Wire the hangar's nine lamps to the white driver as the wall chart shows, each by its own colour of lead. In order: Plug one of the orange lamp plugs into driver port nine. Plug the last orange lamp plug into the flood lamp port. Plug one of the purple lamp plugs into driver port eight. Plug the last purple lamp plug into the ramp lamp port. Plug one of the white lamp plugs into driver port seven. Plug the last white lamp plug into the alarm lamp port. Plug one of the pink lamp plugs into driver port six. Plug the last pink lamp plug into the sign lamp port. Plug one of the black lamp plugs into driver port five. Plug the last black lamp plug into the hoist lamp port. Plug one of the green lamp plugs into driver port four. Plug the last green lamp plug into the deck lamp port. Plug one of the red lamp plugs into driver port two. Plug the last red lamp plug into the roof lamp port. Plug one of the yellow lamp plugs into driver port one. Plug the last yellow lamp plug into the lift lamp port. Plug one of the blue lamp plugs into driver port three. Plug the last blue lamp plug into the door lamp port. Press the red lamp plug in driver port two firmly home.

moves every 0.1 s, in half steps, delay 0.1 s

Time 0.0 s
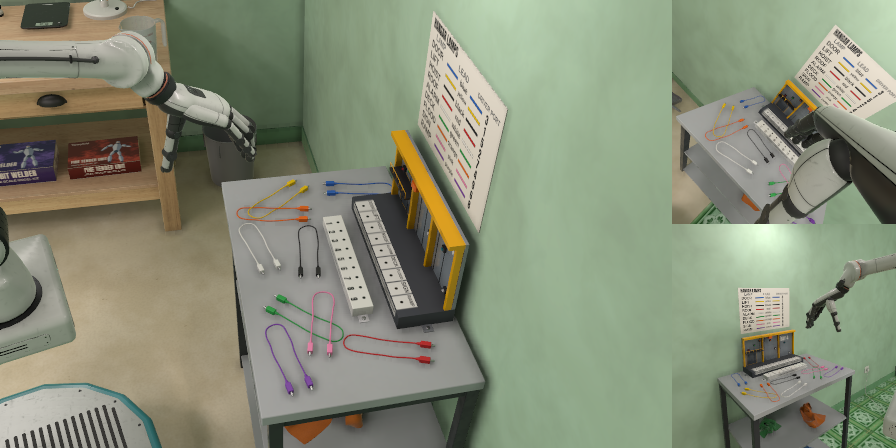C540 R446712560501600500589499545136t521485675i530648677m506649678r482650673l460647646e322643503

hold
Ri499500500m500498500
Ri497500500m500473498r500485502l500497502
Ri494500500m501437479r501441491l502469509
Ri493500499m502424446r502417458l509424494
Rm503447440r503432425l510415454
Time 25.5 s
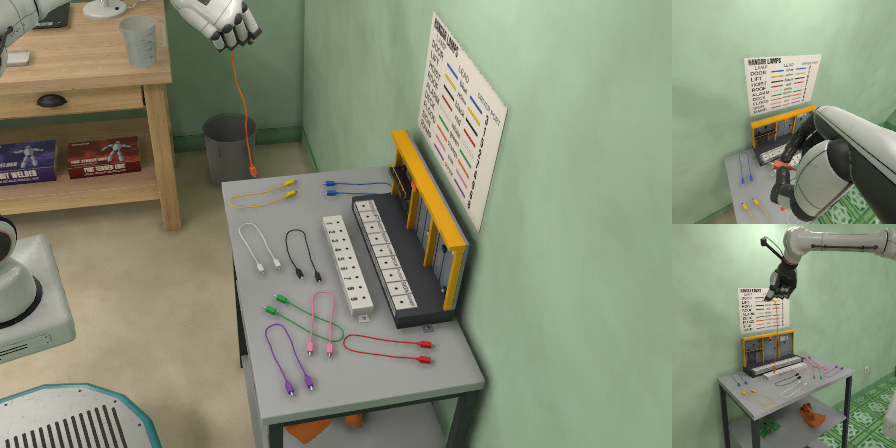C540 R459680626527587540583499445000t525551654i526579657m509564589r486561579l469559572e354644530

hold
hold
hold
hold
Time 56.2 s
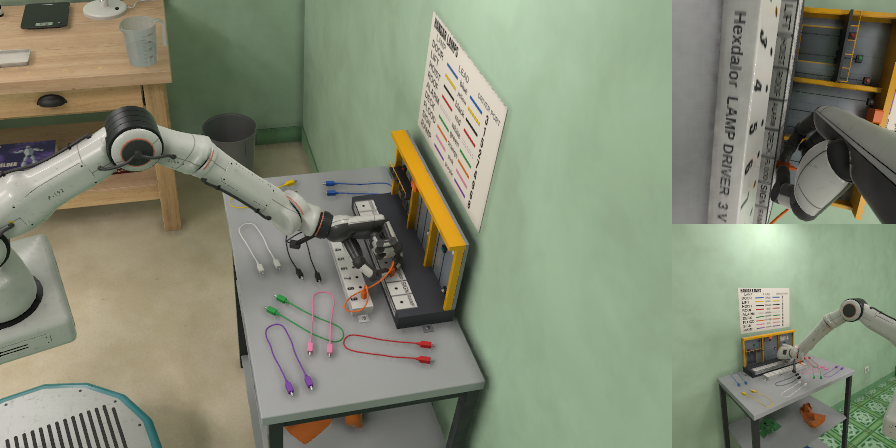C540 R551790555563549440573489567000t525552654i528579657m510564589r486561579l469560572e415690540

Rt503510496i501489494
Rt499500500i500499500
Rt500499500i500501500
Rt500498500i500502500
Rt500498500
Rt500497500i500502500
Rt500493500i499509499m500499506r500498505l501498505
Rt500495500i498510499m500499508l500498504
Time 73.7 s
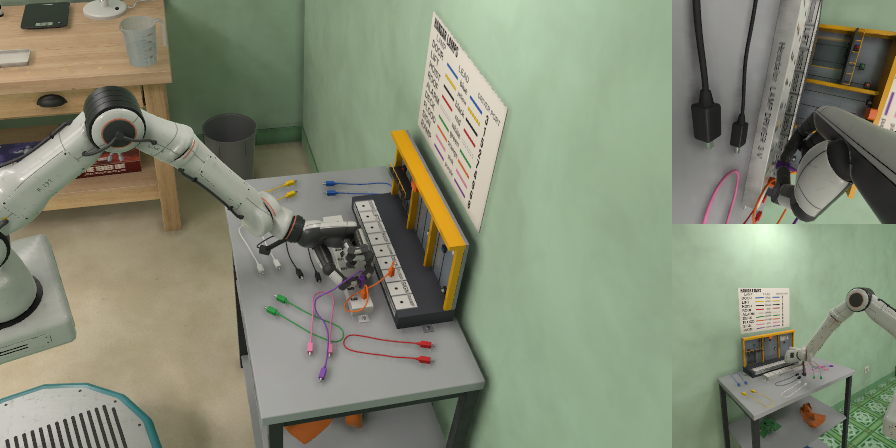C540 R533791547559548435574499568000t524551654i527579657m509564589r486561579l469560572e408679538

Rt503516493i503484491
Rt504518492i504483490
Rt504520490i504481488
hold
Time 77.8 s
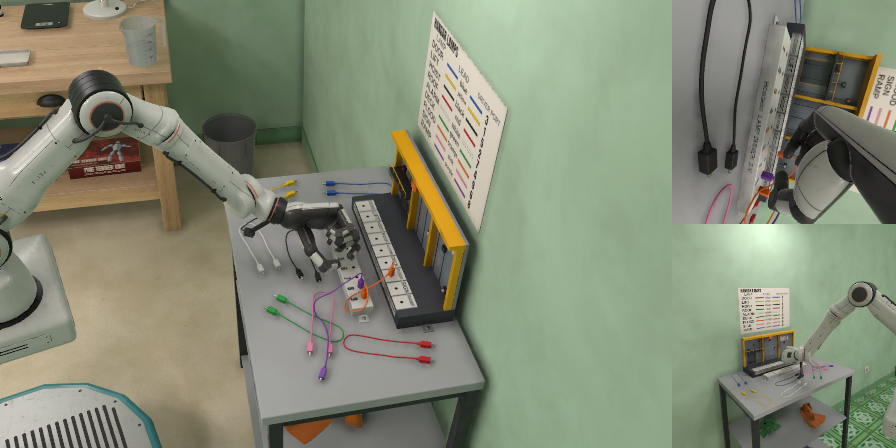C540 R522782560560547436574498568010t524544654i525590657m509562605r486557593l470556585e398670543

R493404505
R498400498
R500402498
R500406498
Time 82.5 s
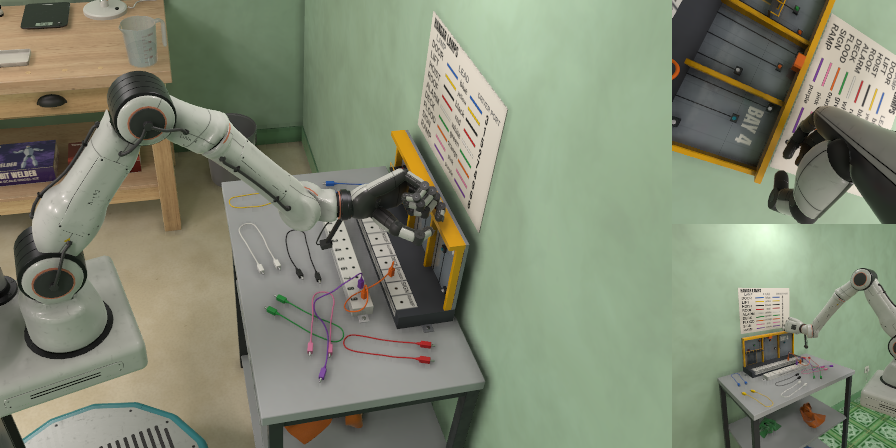C540 R570737536589511455547479586010t524544654i525590657m509562605r486557593l470556585e430657510

R500508473510466492500
R498512473511466496500
R494516472513466499500
R491524474512464502500
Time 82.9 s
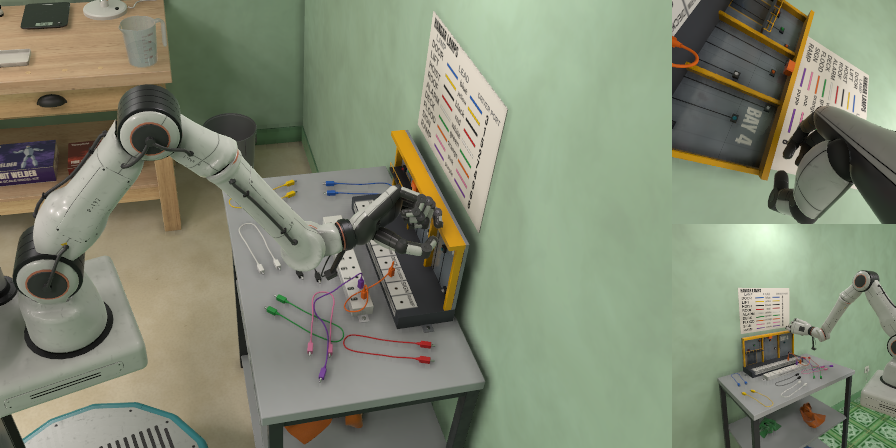C540 R570739533597509479523470593010t524544654i525590657m509562605r486557593l470556585e435659502

R489530473511464504500
R487532473510466508500
R485532474508466510500
R485530474506466509500
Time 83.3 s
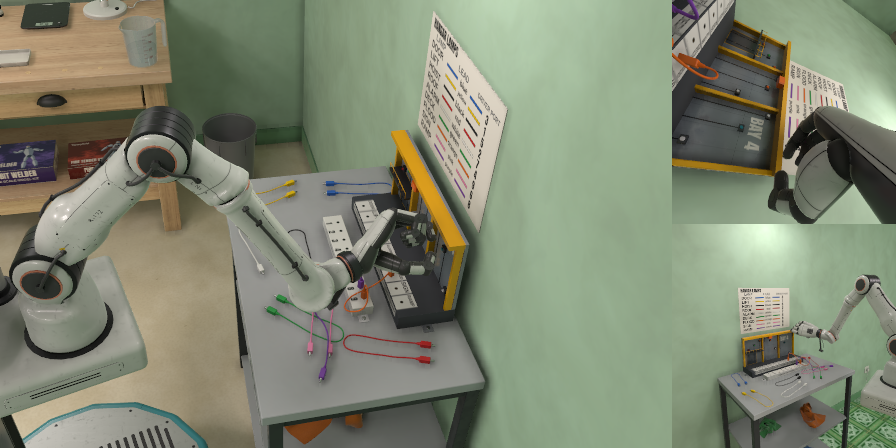C540 R567746529599514506500463593010t524544654i525590657m509562605r486557593l470556585e441664492

R483530474506466511500
R481528475503464513500
R479526475501466515500
R477526475497466514500
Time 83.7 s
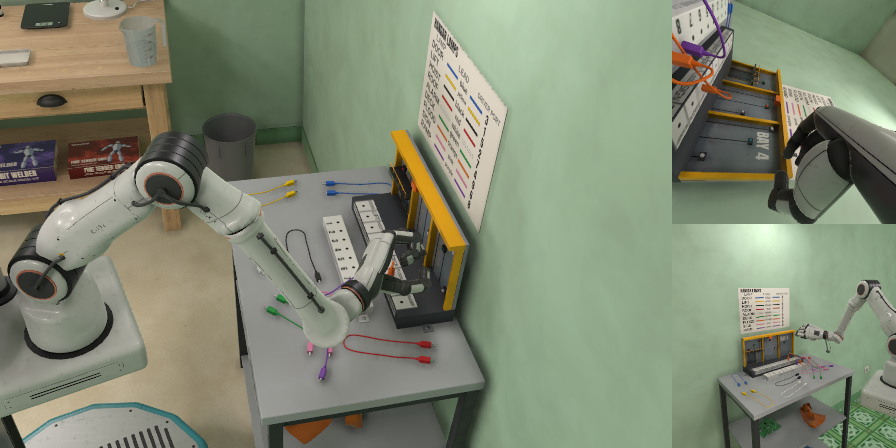C540 R563753526594520529481460590010t524544654i525590657m509562605r486557593l470556585e445669485

R476526477495466513500
R476524477493466515500
R476522479489468514500
R476520480487470514500
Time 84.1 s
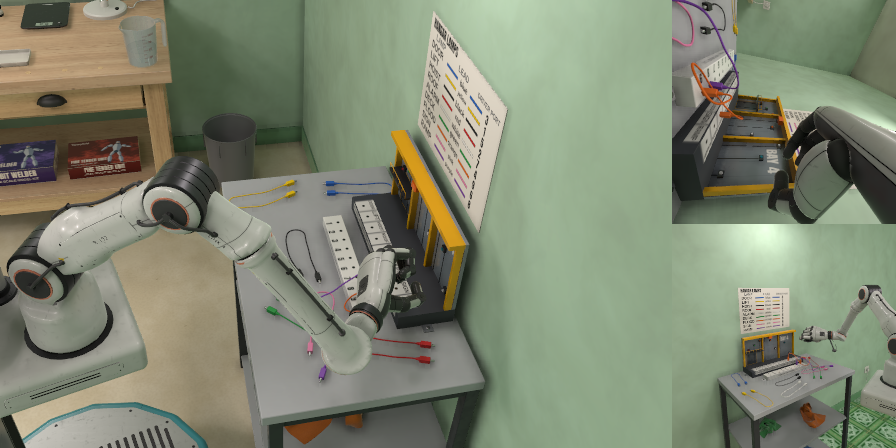C540 R558760522581531550463460584010t524544654i525590657m509562605r486557593l470556585e449675478

R476520480485470513500
R475520482483472515500
R475518484479472514500
R475518484477474513500
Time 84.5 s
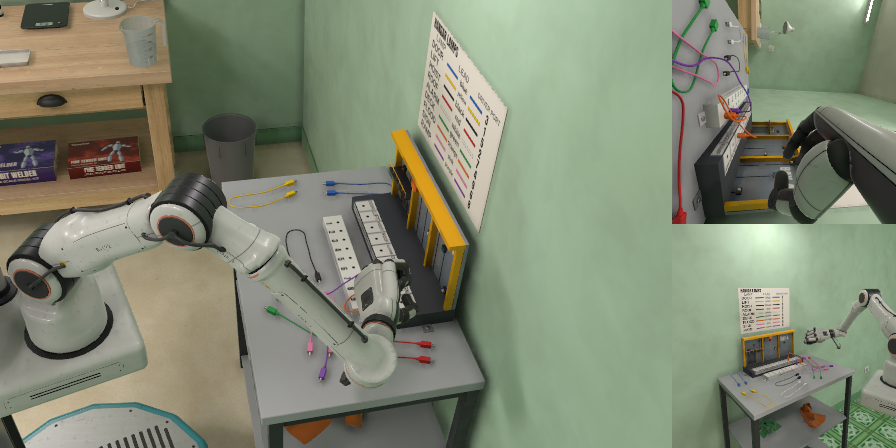C540 R551766519564545562449464578010t524544654i525590657m509562605r486557593l470556585e452680474

R475516484477476513500
R474516486476476515500
R474516488474478515500
R474516488472480515500
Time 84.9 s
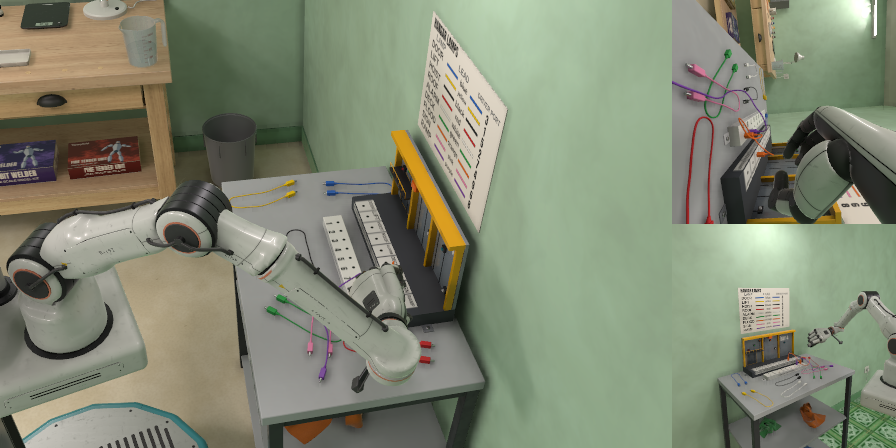C540 R544772515544564563436472572010t524544654i525590657m509562605r486557593l470556585e455684475

R474514488472480515500
R476514489472480515500
R476514489472482515500
R474514488470482514500
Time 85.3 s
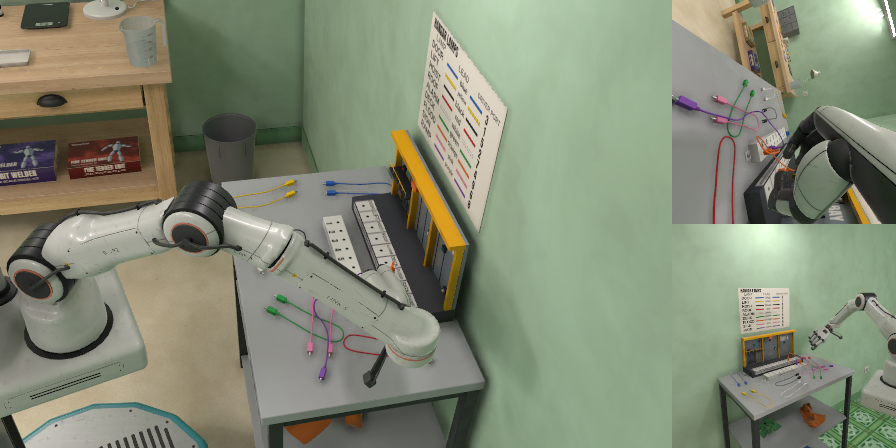C540 R538777511526580554428479566010t525544654i525590657m509562605r486557593l470556585e457686478

R474514488471484512500
R473516490468484514500
R473516490468484514500
R473514492468486514500
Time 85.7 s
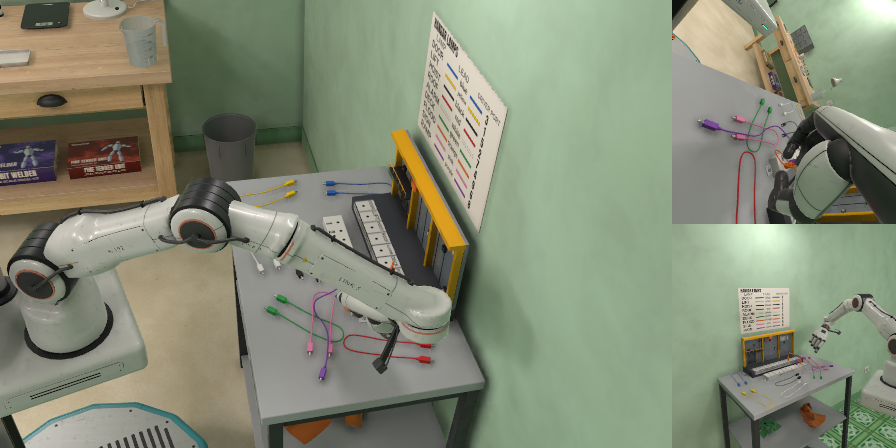C540 R532781508512592537422486561010t525544654i525590657m509562605r486557593l470556585e458687483

R473514490468486514500
R475514491469486512500
R473514490469486512500
R473514490468488514500
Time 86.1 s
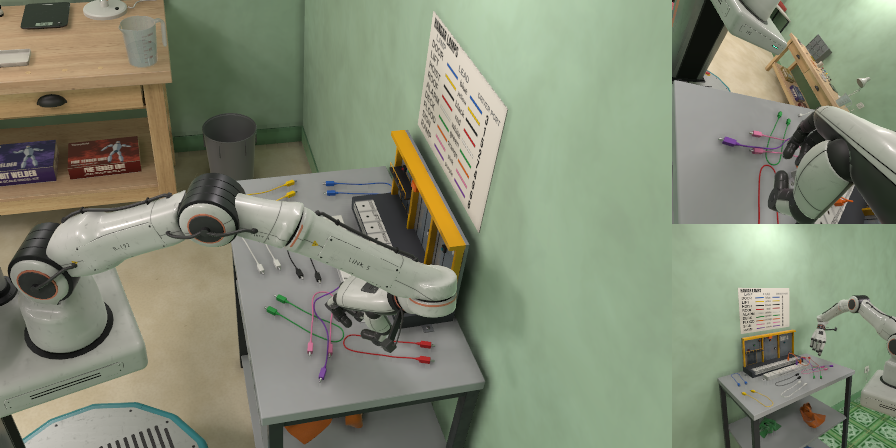C540 R526785504500599515417491555010t524544654i525590657m509562605r486557593l470556585e460689489

R473514490467488513500
R473516490467486511500
R475514493467486511500
R475514493469488510500
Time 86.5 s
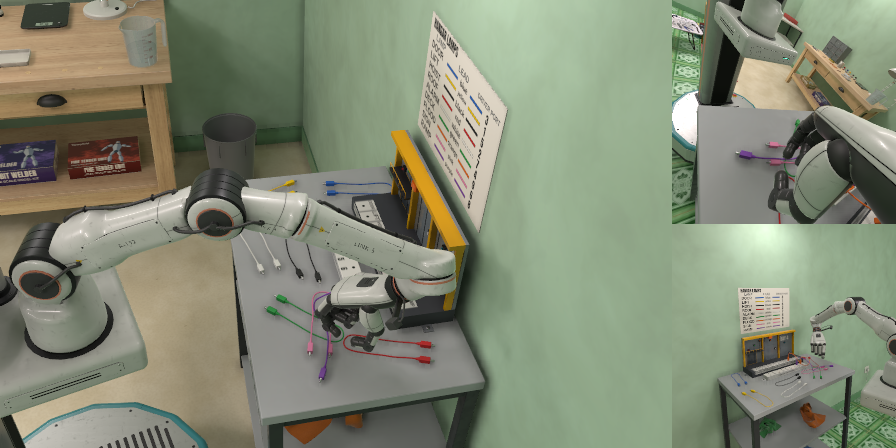C540 R520789500490599490413496548010t525544654i525590657m509562605r486557593l470556585e462692496

R477514491471488510500
R479510492474490509500
R483510494476490507500
R485506495483492505500
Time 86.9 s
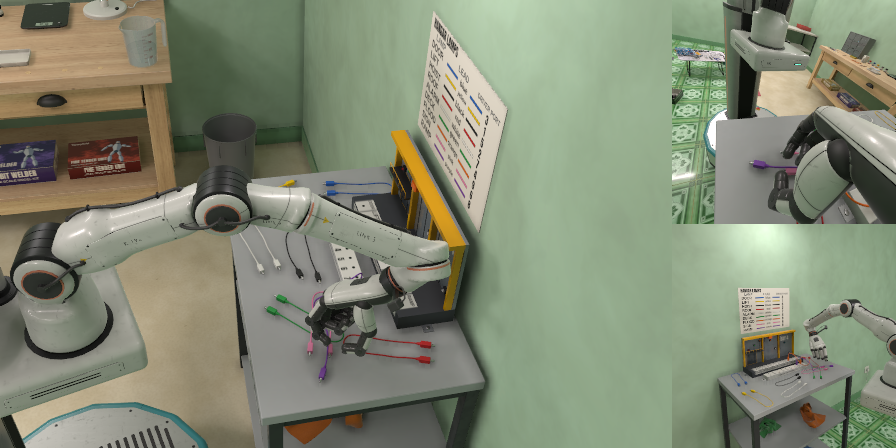C540 R516792497485594468409499542010t524544654i525590657m509562605r486557593l470556585e462695501

R486506497487494503500
R493500496491496502500
R496500499
hold
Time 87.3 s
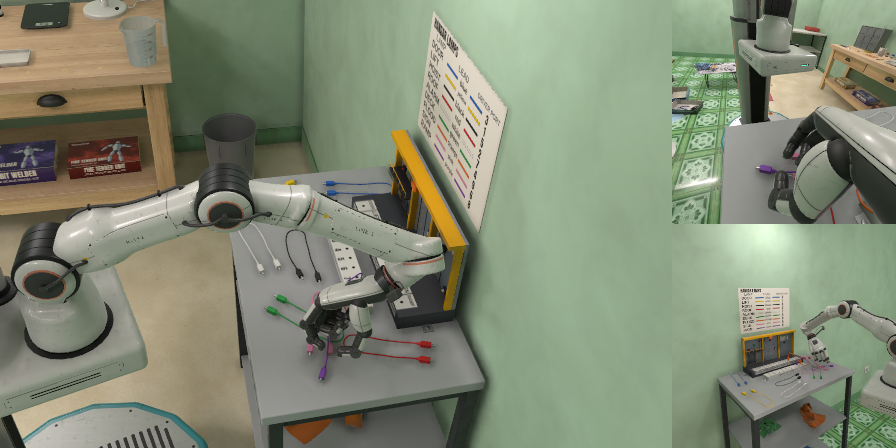C540 R514793496484590459407500538010t524544654i525590657m509562605r486557593l470556585e463696503

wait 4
R496498501
hold
hold
hold
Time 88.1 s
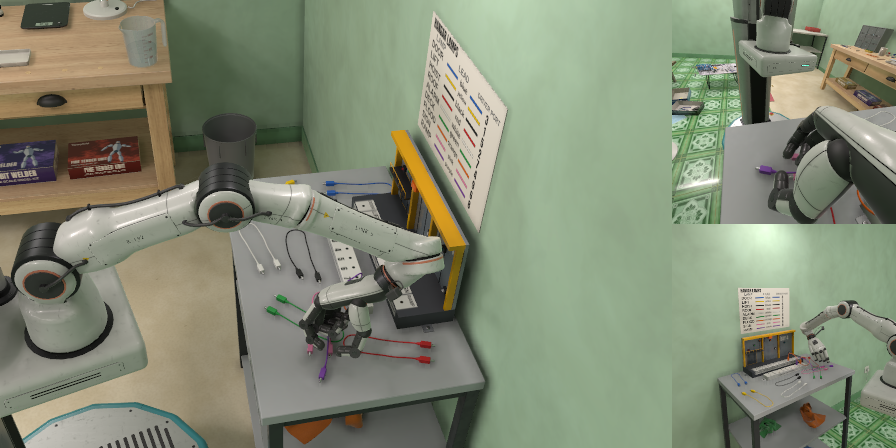C540 R513793496484590459407500537010t524544654i525590657m509562605r486557593l470556585e462695503

R491510484500494500500
R484520470500486500500
R482526468500482500500
R483526472500484500500
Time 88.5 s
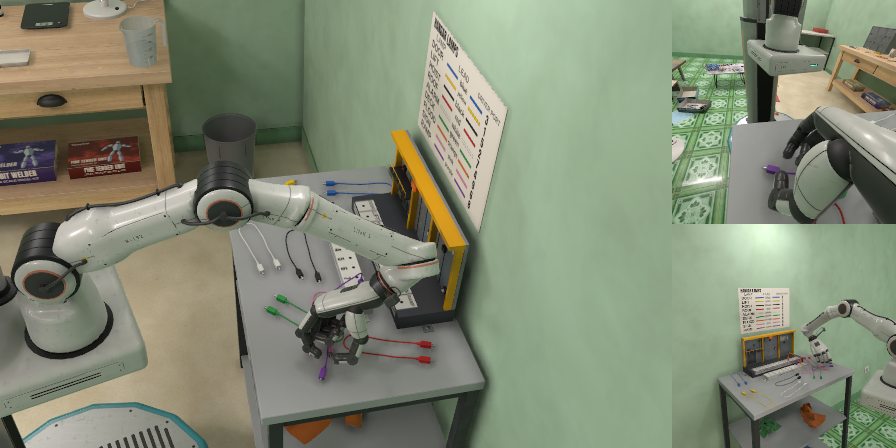C540 R512796492486590458405500531010t525544654i525590657m509562605r486557593l470556585e462694503

R490528481500490500500
R496522491
R503514497
R509504498
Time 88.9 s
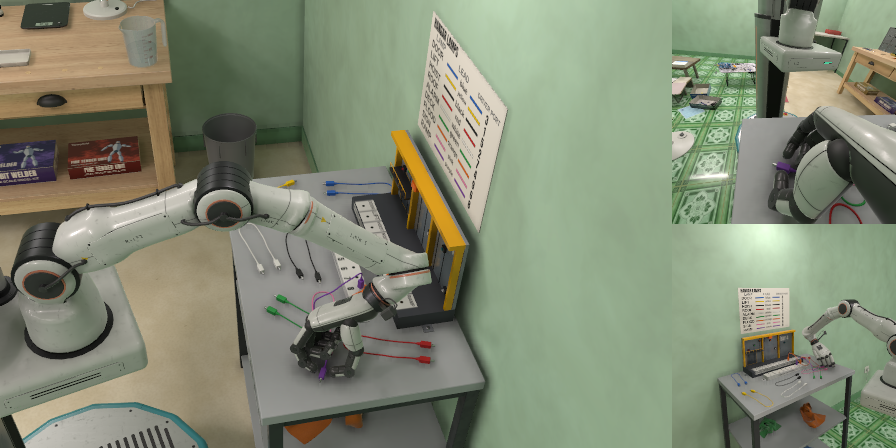C540 R510802489488590457403500525010t525544654i525590657m509562605r486557593l470556585e462694503

R506504499
R502506502
R499508504
R500506502
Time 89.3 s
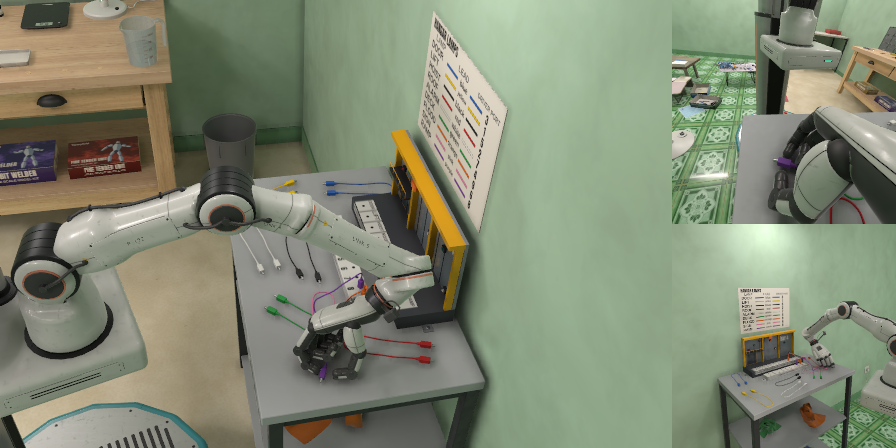C540 R512803489488590457403500526010t524544654i525590657m509562605r486557593l470556585e463696503

R498504502
hold
hold
hold
R494502501t500502500i500497500
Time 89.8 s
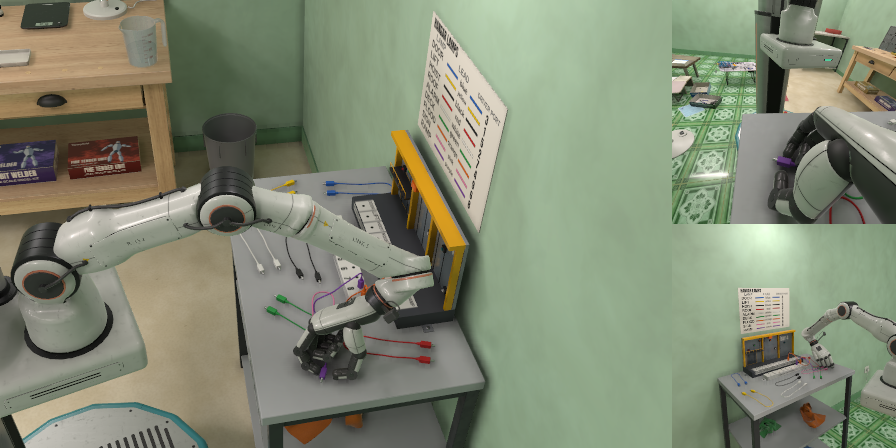C540 R512804489489590458403500525010t525544654i525589656m509562605r486557593l470556585e463697503

R491502502t499505500i500495500
R492500500
Ri500495500
Rt500502500i501495500
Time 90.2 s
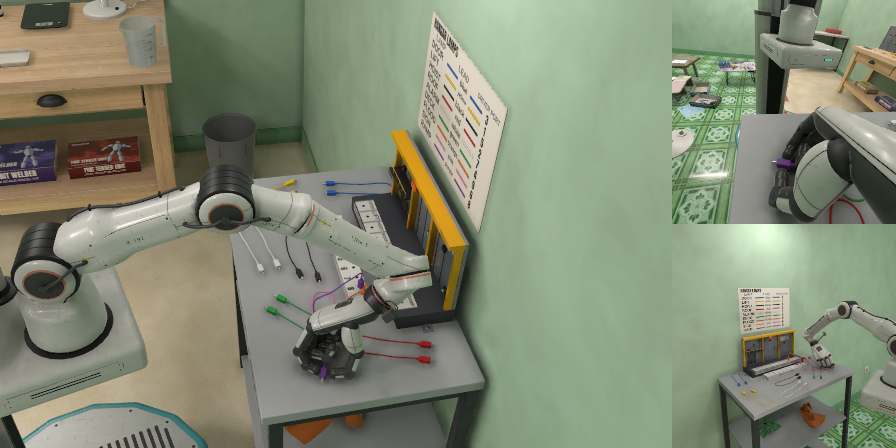C540 R511804489489590458403500525004t524548654i525585656m509562605r486557593l470556585e463696503

Ri501495500
Rt500503500i501495500
Rt500499501i499500500
Rt500504498i500496497m500500499r500501499l500500499
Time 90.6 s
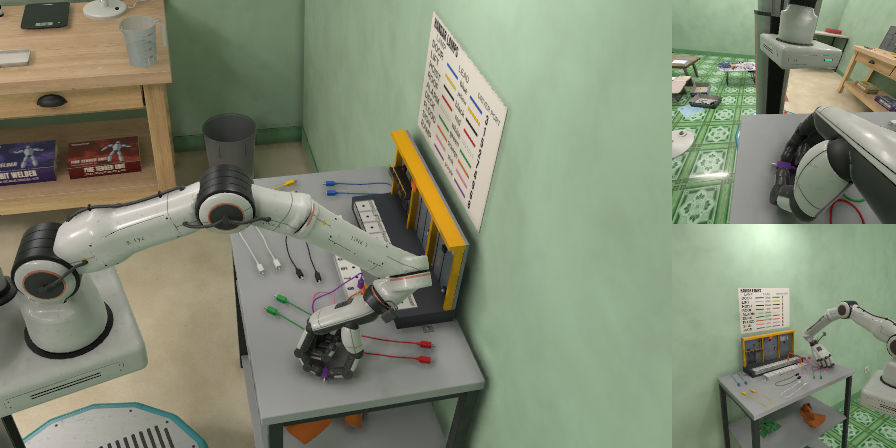C540 R511804489489590457403500525000t525549654i526580657m509562605r486557593l470556585e463696503

Rt501509496i502491495m500500495r500500496l500500496
Rt502513494i503487493r500500496l501500496
Rt501508497i502491496m500500495r500500496l501501496
Rt500505499i500494498m500500496r500500496l501501496
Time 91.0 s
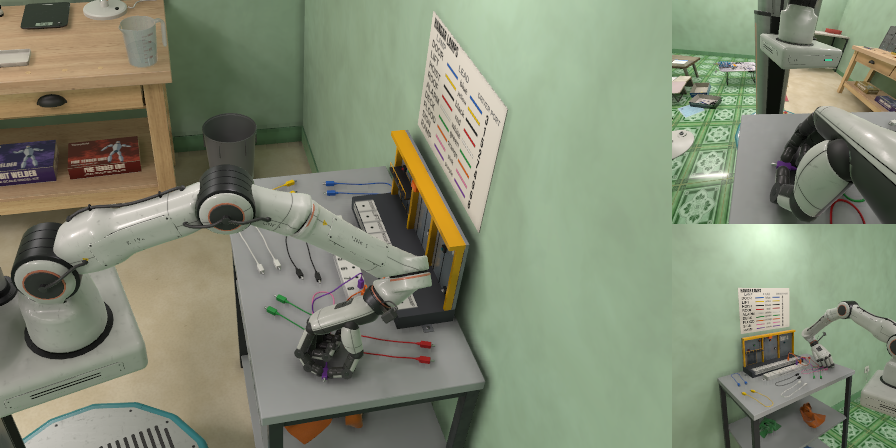C540 R511804489489590457403500525000t525551653i527579656m509562601r486557590l470556581e463696503

Rm500500496r500500496
R500480502503502497500t500505498m500500496r499501496l500501497
R500458502508504493500m500500496r499501496l500501497
R503458503516508493500t500507497i501493496m500500496r500501496l500501497
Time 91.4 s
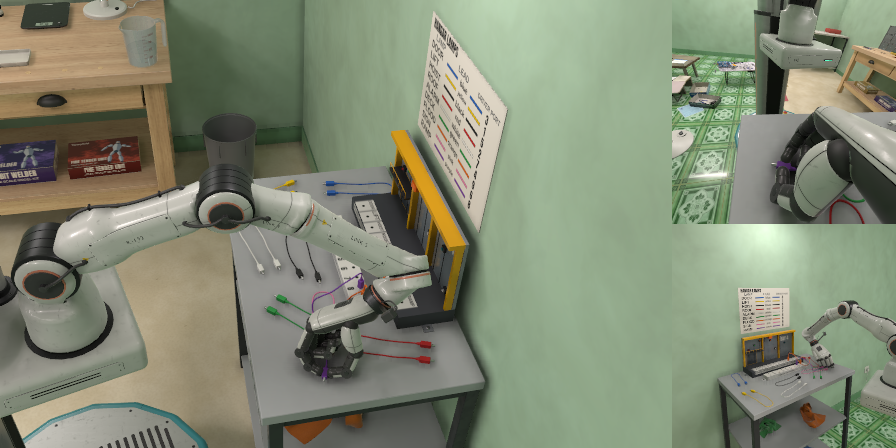C540 R511803489489590458403501526000t525551654i526579657m509562596r486557585l470557577e462695503

R507474506524514493500t500506498i501494497m500500496r500501497l500501497
R509488508528516492500t501508497i502492496m500501497r500502498
R510492510530518492500m500501497r499502498l500501498
R510492510530518492500t500506498i501494497m500502498
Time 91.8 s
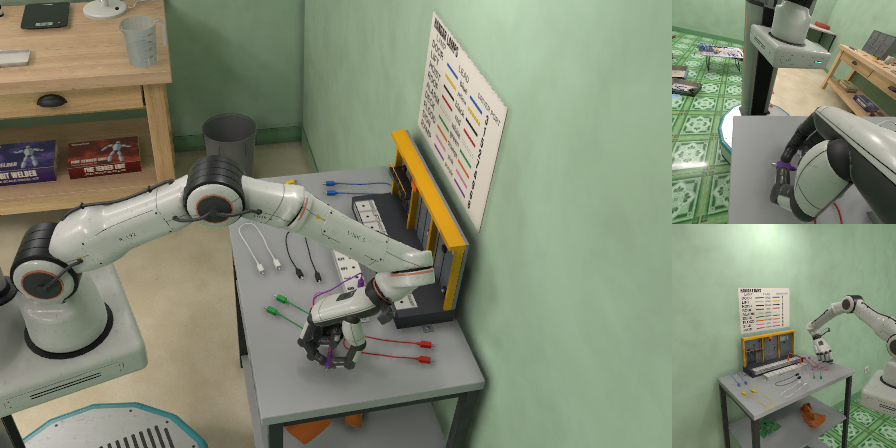C540 R513797492492596473406502534000t525551654i526579657m509562591r486558581l469559573e459687498

R510492508530518492500t501507497i501492496r499502499
R510492510531518490500r500502499
R510492510531518490500
R510492510531520490500t500506498i501494497
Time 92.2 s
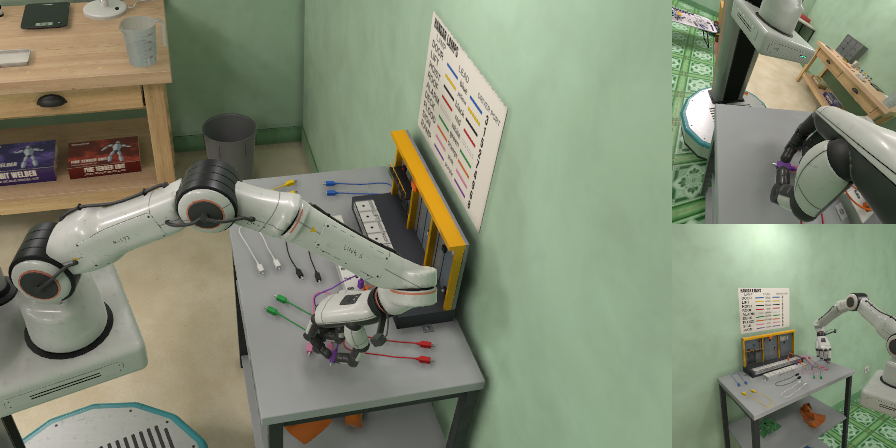C540 R516795495497600497412499547000t525551654i526579657m509564589r486561580l469559572e458685491

R510492508531520490500t500507497i501492496
R508492510529520490500t501509496i502491495
R510492510529520490500
R510492510529520490500
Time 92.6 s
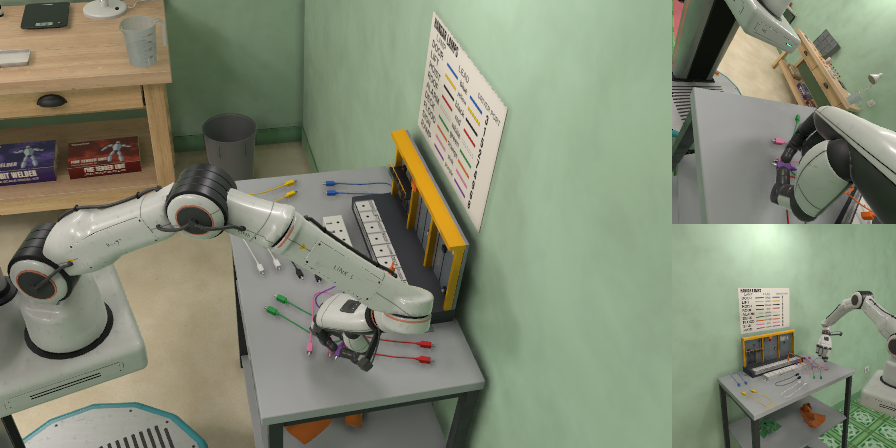C540 R519794499505598519420493559000t524551654i526579657m509564589r486561579l469559572e455682484

R510492510529520490500t501510495i502489494
R510492512529522490500t501512494i502488493
R510492512527524489500t501513494i502487492
R510492512525524489500
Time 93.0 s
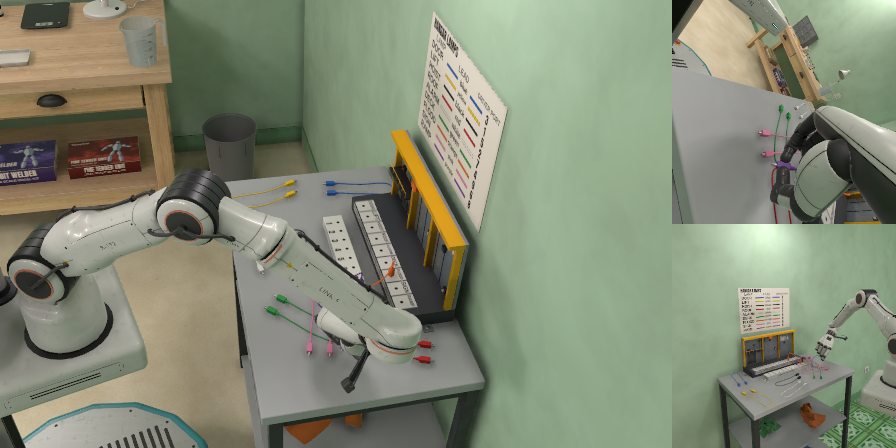C540 R523792503519590539430484570000t525551654i527579656m509564589r486561579l469559572e453680477

R510492512525524489500t501512494i502487493
R510492512524524491500t501509496i502490495
R509492514524526491500t501511495i502489494
R511492515523528489500t502512494i503487493
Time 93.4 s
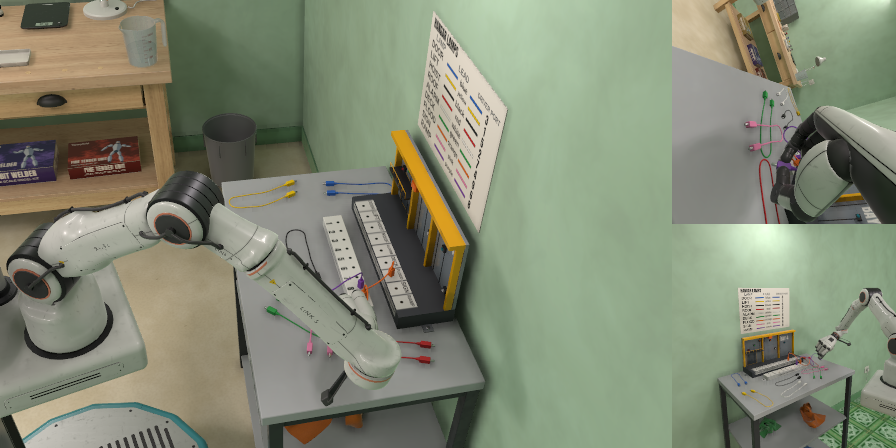C540 R526790506534580549443476579000t524551654i526579656m509564589r486561579l469559572e450678473

R511492515521528488500t502513494
R511490517519528490500t502514494i502485492
R510490519517530489500
R512490519517532489500
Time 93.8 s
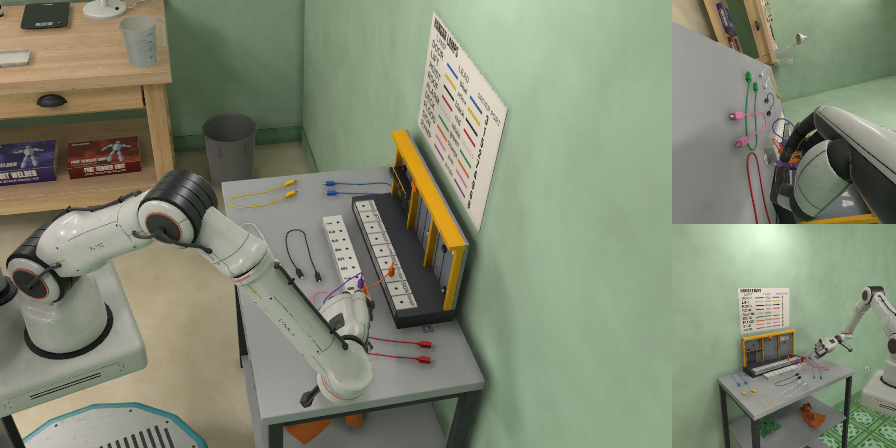C540 R530788509548571551457469584000t525551654i527579657m509564589r486561579l469559572e448676472

R514490519515532489500
R516490522510532490500
R515488526506532489500
R515488526504532489500
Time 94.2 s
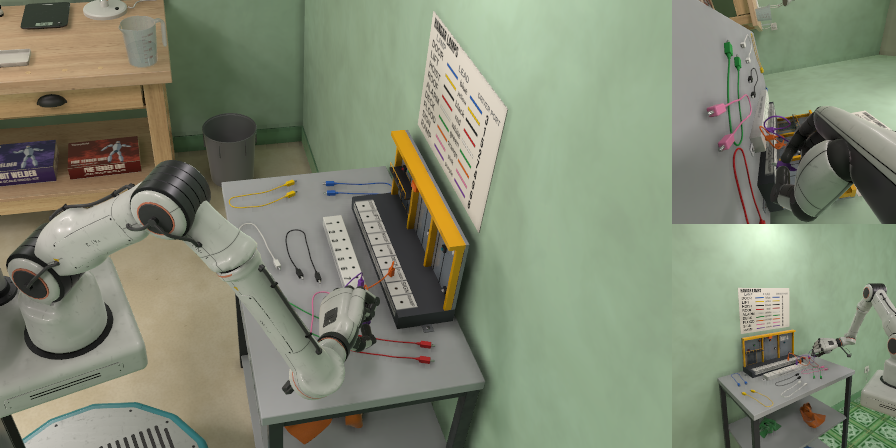C540 R535785514567561542478462590000t525551654i526579657m509564589r486561579l469559572e445671475

R517488528501534488500
R520488529497534487500
R522486531493532486500
R524484534490532488500
